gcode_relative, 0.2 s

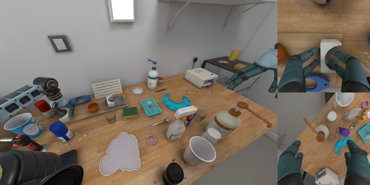R 548 -243 312, 0 0 -100, 0 100 0, 112, tips 18 -66 131, 19 66 131, -19 66 131, -19 -66 131. L 302 599 40, 0 0 -100, -71 71 0, 28, tips 19 22 131, 19 -22 131, -19 -21 131, -19 22 131. Base. Head 23 39. Camera 132 35 514, 71 30 -63, 39 -92 0

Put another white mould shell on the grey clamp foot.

T2 G91 G1 X0.0 Y0.2 Z-1.8 A0.0 B0.0 C0.0 S27.6
